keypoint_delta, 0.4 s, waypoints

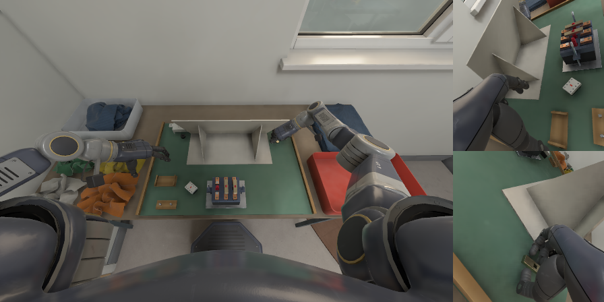R 271 664 472, -9 98 19, -95 -2 -32, 13, tips 17 27 106, 17 67 107, 7 43 74, -10 40 66, -21 39 60. L -266 485 237, 0 100 0, -82 0 -57, 96, tips 15 12 123, 24 -106 124, 6 -106 125, -10 -41 66, -21 -39 60. Base. Head 0 58. Camera 1472, 0 85 53, 100 0 0

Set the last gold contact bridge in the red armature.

R500501500491500498508501504t500505500i500492500m500500500r500500500l500500499 L500500500t500500500i500500500m500500500r500500500l500500500 B500500500
